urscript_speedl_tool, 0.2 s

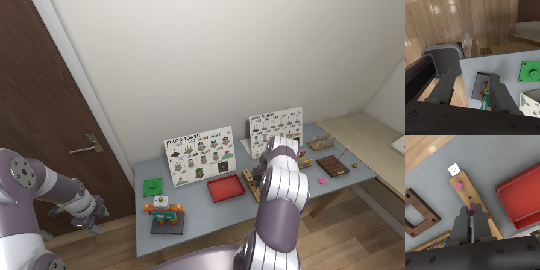R 307 858 511, 0 100 0, -100 0 6, 11. L -381 680 245, 1 100 0, 2 0 100, 55. Base. Head -17 43. Camera 1739, 0 69 73, 100 0 0

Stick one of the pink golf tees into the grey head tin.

speedl(in_tool([0.071, 0.166, -0.135, -0.03, 0.01, 0.49]), a=5) # right
rq_move(255) # right
speedl(in_tool([0.000, 0.000, 0.000, 0.00, 0.00, 0.00]), a=5) # left
rq_move(107) # left
set_base([0.000, 0.000, 0.00])
set_head([0.00, 0.00])
